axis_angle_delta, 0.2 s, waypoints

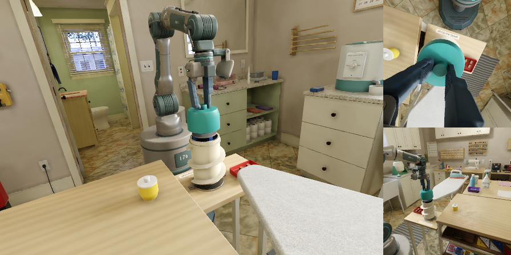R 482 -130 322, -1 -1 -100, 25 97 -1, 30. Camera 947 -611 481, -71 62 -34, 68 73 -9

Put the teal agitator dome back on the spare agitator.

position: 0.0 0.0 -2.5; rotation: 0.97 0.09 0.22 0.8; gripper: 2.0
